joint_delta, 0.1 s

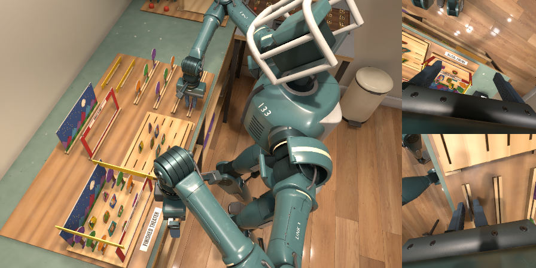R joints 105 62 -125 130 -99 69 -8, 331 -245 58, 0 0 -100, 97 -25 0, 19. L joints 123 71 -92 114 -67 112 -133, 350 327 328, 0 0 -100, 0 100 0, 110. Torso joints 373. Base. Camera 314 617 1046, -2 -58 -81, -100 -1 4

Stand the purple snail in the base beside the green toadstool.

R501500501500502501499481 B500500500
